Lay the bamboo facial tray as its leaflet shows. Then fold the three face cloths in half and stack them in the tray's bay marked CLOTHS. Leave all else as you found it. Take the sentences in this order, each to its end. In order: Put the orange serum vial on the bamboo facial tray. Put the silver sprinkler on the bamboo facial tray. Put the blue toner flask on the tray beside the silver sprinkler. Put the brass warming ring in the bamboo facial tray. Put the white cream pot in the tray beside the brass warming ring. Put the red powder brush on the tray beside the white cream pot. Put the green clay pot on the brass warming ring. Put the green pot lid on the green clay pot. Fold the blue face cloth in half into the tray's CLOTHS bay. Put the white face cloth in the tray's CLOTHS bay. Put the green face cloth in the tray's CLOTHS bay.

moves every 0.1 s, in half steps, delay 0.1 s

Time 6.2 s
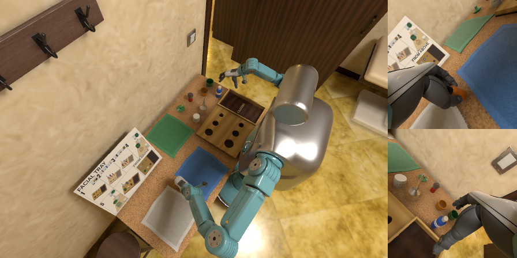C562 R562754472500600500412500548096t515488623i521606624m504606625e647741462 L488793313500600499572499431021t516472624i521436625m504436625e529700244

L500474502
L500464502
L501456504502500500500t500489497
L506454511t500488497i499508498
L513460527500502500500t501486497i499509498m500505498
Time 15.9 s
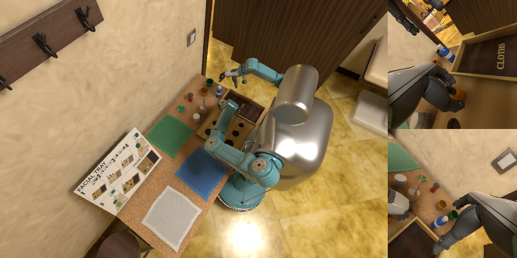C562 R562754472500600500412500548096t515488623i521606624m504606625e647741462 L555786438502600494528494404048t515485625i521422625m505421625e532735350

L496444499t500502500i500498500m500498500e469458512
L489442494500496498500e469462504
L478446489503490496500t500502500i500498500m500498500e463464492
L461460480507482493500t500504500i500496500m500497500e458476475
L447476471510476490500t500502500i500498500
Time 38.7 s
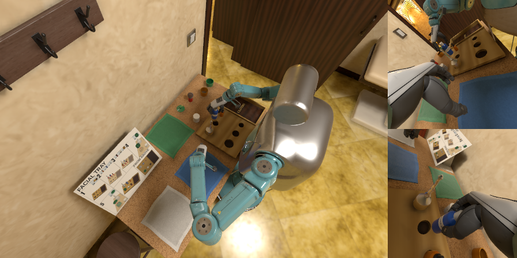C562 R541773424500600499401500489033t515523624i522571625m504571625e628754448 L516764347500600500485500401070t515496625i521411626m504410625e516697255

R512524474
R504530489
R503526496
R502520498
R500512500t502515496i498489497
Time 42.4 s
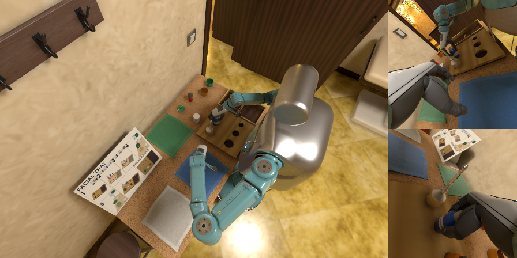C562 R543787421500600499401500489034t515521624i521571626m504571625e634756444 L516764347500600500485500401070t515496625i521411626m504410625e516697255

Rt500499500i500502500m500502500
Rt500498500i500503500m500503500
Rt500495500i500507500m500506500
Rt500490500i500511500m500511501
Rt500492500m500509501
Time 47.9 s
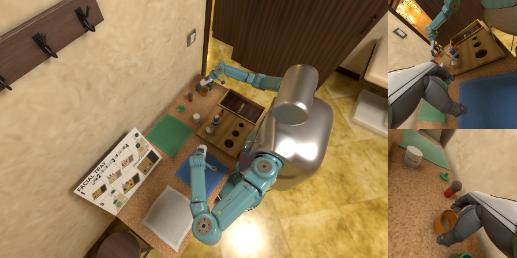C562 R525795489500600500402500481074t515503625i521592626m504592625e610740462 L516764347500600500485500401070t515496625i521411626m504410625e516697255

Rm500501500
hold
R502500500
hold
hold
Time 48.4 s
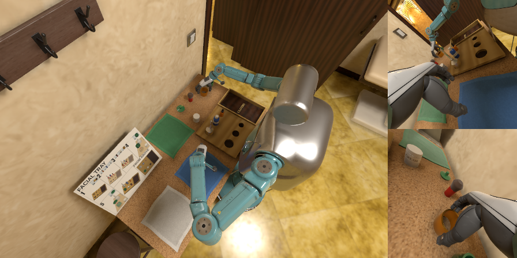C562 R525796489500600500402500481075t515501625i521592626m504592625e609740462 L516764347500600500485500401070t515496625i521411626m504410625e516697255

R500500500
Rt500503499i500496499m500494500
Rt500509499i500490499m500489500
Rt500510500i500489500m500488501
Rt500512500i500494500m500494500
Rt500505500i500494500m500495500
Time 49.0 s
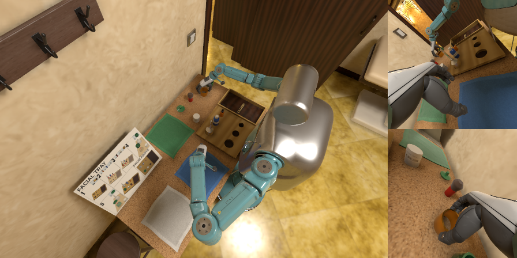C562 R525796489500600500402500481056t515510624i521582625m504582626e609740462 L516764347500600500485500401070t515496625i521411626m504410625e516697255

Rt500501500i500499500m500499499
Rt500505500i500496500m500497499
Rt501511499i499493499m500496499
Rt501513499i499492499m500495499
Rt501514498i499491499m500494499
Rm500493499
Rt500513499
hold
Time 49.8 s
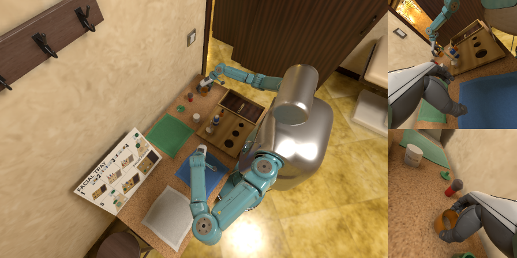C562 R525796489500600500402500481053t515512624i521579625m503580625e609740462 L516764347500600500485500401070t515496625i521411626m504410625e516697255

R500494500
R500486500
R500474500
R500462500
R500450498
R502440498
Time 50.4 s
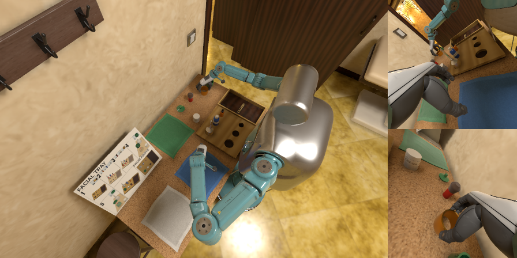C562 R525790489500600500402500481053t515511624i521579625m503580625e611739464 L516764347500600500485500401070t515496625i521411626m504410625e516697255

R516446491500494500500
R539462477500488500500
R558480465500482500500
R570492457500478500500
R577498454500478500500
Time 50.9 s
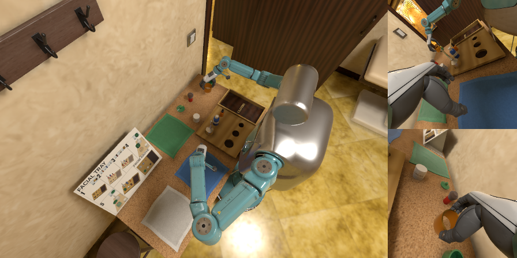C562 R534779483500600500404500471053t515511624i521579625m503580625e624739466 L516764347500600500485500401070t515496625i521411626m504410625e516697255

R579500455500478500500
R575500452500476500500t499514498i500492499m501495499
R572500449498472500500e564498495
R570500447498468500500
R570502445500468500500
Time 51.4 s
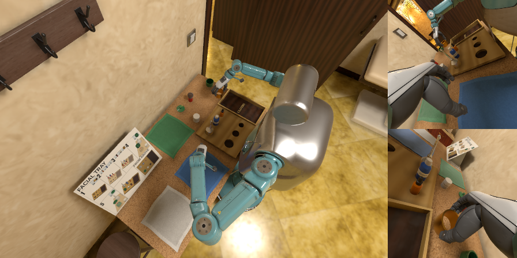C562 R554780470499600500413500450053t514511624i521579625m504580625e643738466 L516765347500600500485500401070t515496625i521411626m504410625e516698255

R569500443500466498500
R569500443498466498500
R561500439498468500500
R552502433500472500500
R540502426500476500500
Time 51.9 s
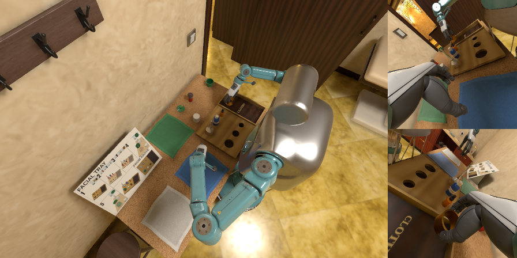C562 R572780454499600501432500426053t514511624i521579625m504580625e657734465 L516764347500600500485500401070t515496625i521411626m504410625e516698255

R527502420498478498500
R519502416498480498500
R516502413500482500500t501514499
R508502412500486500500e491530476
R493502413
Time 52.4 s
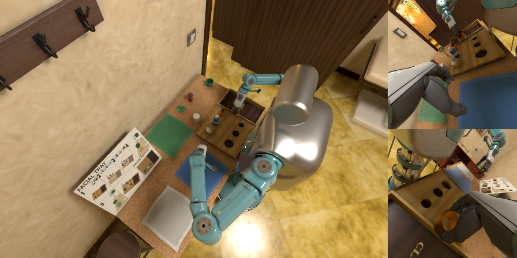C562 R578781434500600501446501416053t514511624i521579625m504580625e659735462 L516765347500600500485500401070t515496625i521411626m504410625e516698255

R481502414
R475502415
R473502415
R475504415e453552450
R475504415
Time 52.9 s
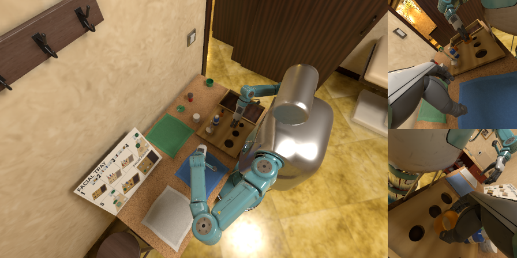C562 R573782409500600501449501414053t514511624i521579625m504580625e647751450 L516765347500600500485500401070t515496625i521411626m504410625e516697255

R473502415
R473504421t502514499
R478508430
R483514445
R486518460
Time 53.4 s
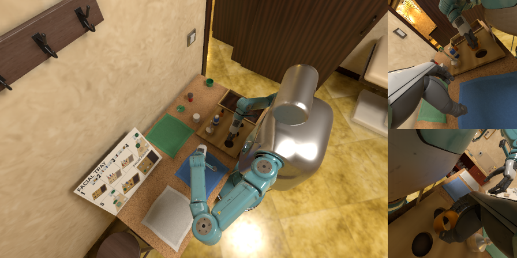C562 R566784388500600501449501414053t515511624i521579625m504580625e636759437 L516764347500600500485500401070t515496625i521411626m504410625e516697255

R491520474
R495518485
R500512492
hold
hold
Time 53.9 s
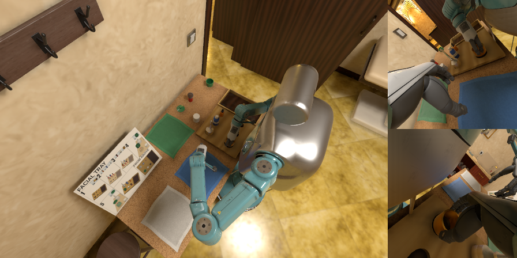C562 R565788383500600501449501414053t515511624i521579625m504580625e635760434 L516764347500600500485500401070t515496625i521411626m504410625e516697255

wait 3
R498500500
hold
R498502500
R498504500
R498506500e504502493
R500506500
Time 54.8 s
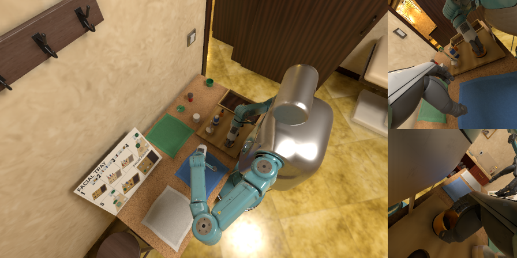C562 R564789382500600501449500414053t515511624i521579625m504580625e636760434 L516764347500600500485500401070t515496625i521411626m504410625e516697255

R500508500
R500510500
R500510500
R500510500
R500510500
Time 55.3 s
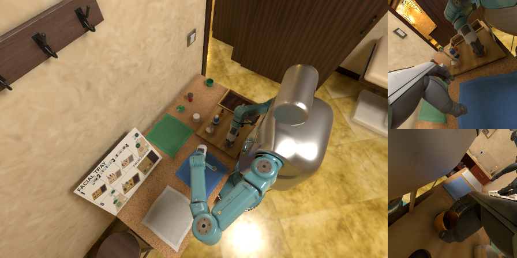C562 R564792383500600501449500414053t515511624i521579625m504580625e636761433 L516765347500600500485500401070t515496625i521411626m504410625e516697255

R500510500
R500508500
R500508500
R500506500
R502506500
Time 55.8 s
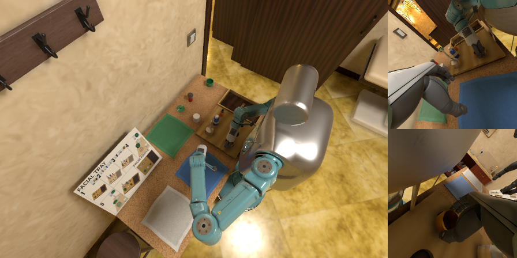C562 R564794382500600500449500414053t515511624i521579625m504580625e637760433 L516764347500600500485500401070t515496625i521411626m504410625e516697255

R500498500
hold
R500500500
hold
Rt500514499m500495500
hold
Rt500507500i500496500m500497500
Rt501500500i500500501m500500499
Rt500499500i500501500m500501500
Rt500499500i500502500m500502500
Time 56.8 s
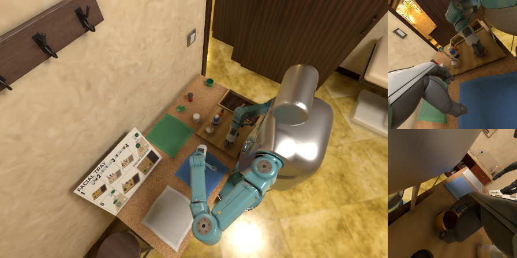C562 R564794382500600501449500414057t515509624i521581625m504582625e637760433 L516764347500600500485500401070t515496625i521411626m504410625e516697255

Rt500498500i500502499m500502500
Rt500497500i500503500m500503500
Rt500492500i500509500m500508500
Rt500493500i500509500m500508500
Rt500496500
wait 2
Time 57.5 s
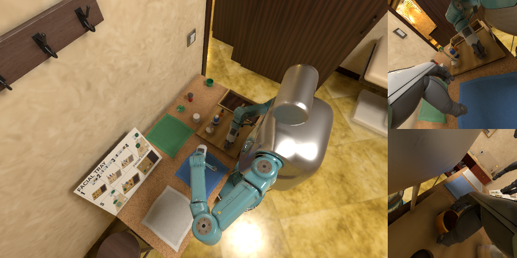C562 R564794383500600501449500414073t515502625i522591625m504591625e637760433 L516764347500600500485500401070t515496625i521411626m504410625e516697255

hold
R500492500
R500480500
R500468502
R503462505
R505460513
